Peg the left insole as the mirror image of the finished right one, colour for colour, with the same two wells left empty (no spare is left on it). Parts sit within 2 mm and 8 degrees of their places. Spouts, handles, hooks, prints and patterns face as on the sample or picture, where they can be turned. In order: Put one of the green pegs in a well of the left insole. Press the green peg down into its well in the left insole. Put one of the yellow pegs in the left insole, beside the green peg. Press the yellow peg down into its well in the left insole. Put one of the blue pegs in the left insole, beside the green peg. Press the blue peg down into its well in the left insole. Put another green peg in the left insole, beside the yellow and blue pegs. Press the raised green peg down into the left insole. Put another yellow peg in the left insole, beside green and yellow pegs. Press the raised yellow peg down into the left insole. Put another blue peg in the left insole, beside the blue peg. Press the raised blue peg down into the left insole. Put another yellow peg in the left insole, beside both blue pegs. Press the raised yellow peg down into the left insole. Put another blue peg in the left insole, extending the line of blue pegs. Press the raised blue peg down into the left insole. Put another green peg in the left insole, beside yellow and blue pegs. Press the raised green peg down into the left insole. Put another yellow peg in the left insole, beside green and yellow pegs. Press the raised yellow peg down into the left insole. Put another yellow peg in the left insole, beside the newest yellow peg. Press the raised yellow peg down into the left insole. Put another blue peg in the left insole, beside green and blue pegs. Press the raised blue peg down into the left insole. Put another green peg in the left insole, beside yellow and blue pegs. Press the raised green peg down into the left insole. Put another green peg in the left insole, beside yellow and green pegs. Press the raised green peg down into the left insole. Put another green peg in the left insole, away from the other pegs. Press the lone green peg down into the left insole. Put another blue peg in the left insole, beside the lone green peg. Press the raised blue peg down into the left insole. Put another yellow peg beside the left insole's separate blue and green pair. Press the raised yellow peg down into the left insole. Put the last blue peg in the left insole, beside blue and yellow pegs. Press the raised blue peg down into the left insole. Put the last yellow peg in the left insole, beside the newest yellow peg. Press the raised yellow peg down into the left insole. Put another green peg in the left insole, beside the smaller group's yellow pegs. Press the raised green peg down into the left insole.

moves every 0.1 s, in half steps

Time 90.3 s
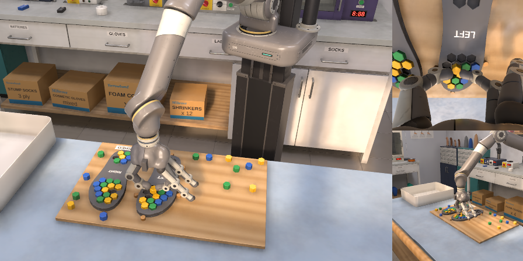C534 R472703470504600500599496484013t500478658i530618663m500514661r470617663e505563528

R500508500
R500508500
R500510500
hold
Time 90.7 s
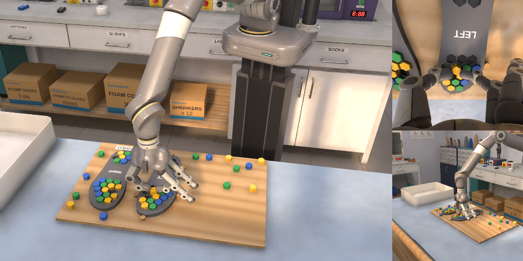C534 R472705470504600499599496484013t500478658i530618663m500514660r470617663e505564528

hold
Ri500501499
R500502500t500501500m500499500r500501500
R500500500t500499500i500501500m500501500
R500496500t500497500i500501499m500502500
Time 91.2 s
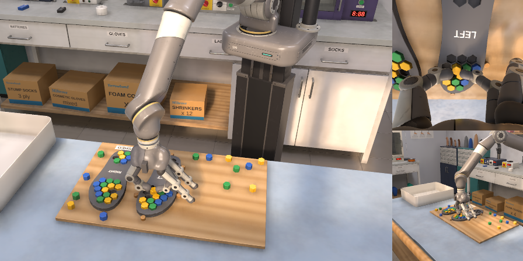C534 R472705470504600499599496484013t500478658i530617663m500515660r470617663e505564528

R502490501499500497500t500496500m500504500r500501500
R504484501t500497500i500503498m500506500r500502498
R513488500500500496500t500500499i500505496r500504497
R523496500500500494500t500501500i500505496r500504496
